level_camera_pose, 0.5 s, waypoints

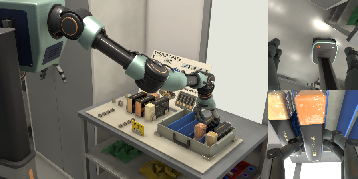R 342 725 1303, 20 96 19, -72 2 69, 34, tips 0 -26 145, 12 25 146, -12 25 146. L -460 683 1720, -1 100 -1, 93 1 -36, 126, tips 0 75 145, 12 -74 147, -12 -74 147. Base. Camera 843, 0 40 92, 100 -1 0
R586681576520596519428502569034t500500500i500500500m500500500 L385671680499600499593501464126t500500500i500500500m500500500 B500500500

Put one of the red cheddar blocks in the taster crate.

R585685576521596519428502569019t500526489i500478493m500478493 L385671680499600500593500464126
